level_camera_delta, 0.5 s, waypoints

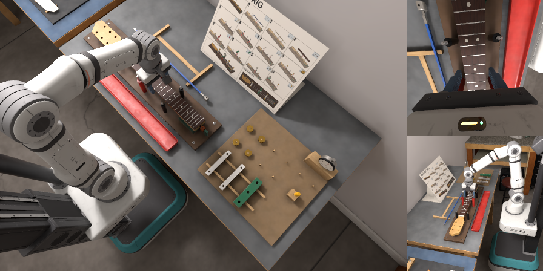R -181 823 469, 0 100 0, -71 0 -70, 64. Camera 891, -2 95 31, 100 2 0

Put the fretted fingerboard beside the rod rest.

R500501500500500500457
